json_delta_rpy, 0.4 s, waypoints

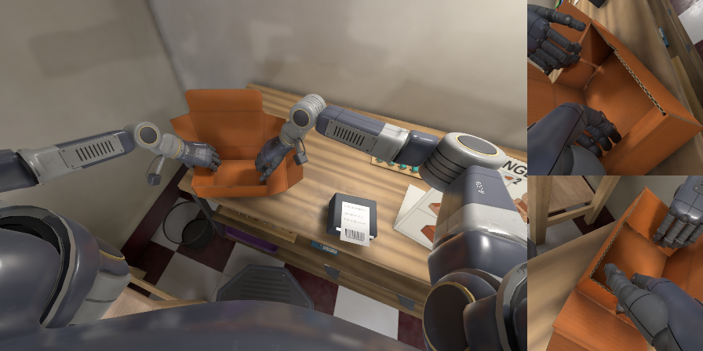R 460 -10 69, 3 -29 -96, -6 96 -29, 0, tips 64 96 80, 23 80 105, 5 84 111, -13 78 106, -31 68 91. L 460 250 39, 26 11 -96, -12 99 9, 40, tips 15 -21 124, 21 -77 125, 4 -76 125, -12 -73 122, -28 -75 109. Base. Head 6 59. Camera 99 8 631, 51 5 -86, 10 -99 0

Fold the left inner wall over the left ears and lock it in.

{"right": {"position": {"x": -0.3, "y": -2.2, "z": -5.1}, "rotation": {"roll": -1.2, "pitch": 0.4, "yaw": -0.1}, "thumb": {"thumb_x": 0.6, "thumb_y": 0.6, "thumb_z": -0.7}, "index": {"index_x": 0.6, "index_y": 1.9, "index_z": 0.7}, "middle": {"middle_x": 0.0, "middle_y": 0.6, "middle_z": 0.6}, "ring": {"ring_x": -1.2, "ring_y": 2.3, "ring_z": 0.8}, "little": {"little_x": 0.0, "little_y": -0.1, "little_z": 0.0}}, "left": {"position": {"x": 0.7, "y": 5.3, "z": -5.9}, "rotation": {"roll": 1.5, "pitch": 0.9, "yaw": 0.6}, "grip": 0.27, "thumb": {"thumb_x": 0.9, "thumb_y": -9.2, "thumb_z": -1.0}, "index": {"index_x": -0.1, "index_y": 7.9, "index_z": -1.0}, "middle": {"middle_x": 0.0, "middle_y": 5.3, "middle_z": 0.1}, "ring": {"ring_x": 0.0, "ring_y": 4.3, "ring_z": 0.0}, "little": {"little_x": 0.4, "little_y": 4.7, "little_z": 0.0}}, "base": {"forward": 0.0, "left": 0.1, "turn_left": 0.0}}
